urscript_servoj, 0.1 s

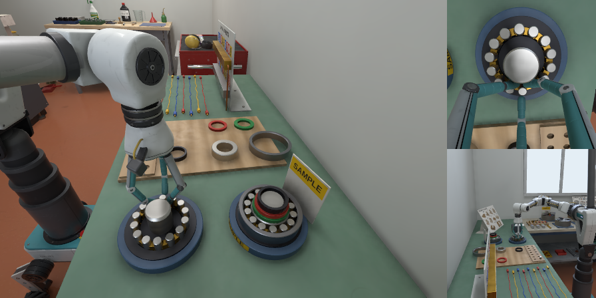R joints 112 58 -107 117 96 -84 -95, 547 -275 900, 0 0 -100, -89 46 0, 18, tips 0 -11 199, 9 5 200, -22 13 200. Torso joints 285. Base. Camera 657 -576 1270, 5 80 -60, 100 -4 3
servoj([1.9563, 1.0145, -1.8736, 2.0406, 1.6801, -1.4604, -1.6633])
rq_move(228)
set_thumb([0.000, -0.011, 0.199])
set_index([0.009, 0.005, 0.200])
set_middle([-0.022, 0.013, 0.200])
set_torso([0.285])
set_base([0.000, 0.000, 0.0000])

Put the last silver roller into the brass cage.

servoj([1.9788, 1.0155, -1.8580, 2.0369, 1.7060, -1.4871, -1.6682])
rq_move(229)
